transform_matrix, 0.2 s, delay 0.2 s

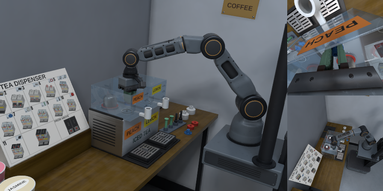R 529 247 263, 0 0 -100, 27 96 0, 14. Base. Camera -188 1323 733, 49 -81 -33, -85 -53 6
matrix: -0.964 0.265 -0.003 0.529 0.265 0.964 -0.002 0.247 0.002 -0.003 -1.000 0.263; gripper: 0.014
base: 0.000 0.000 0.000

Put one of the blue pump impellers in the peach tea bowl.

matrix: -0.964 0.265 0.003 0.541 0.265 0.964 0.000 0.243 -0.003 0.000 -1.000 0.236; gripper: 0.000
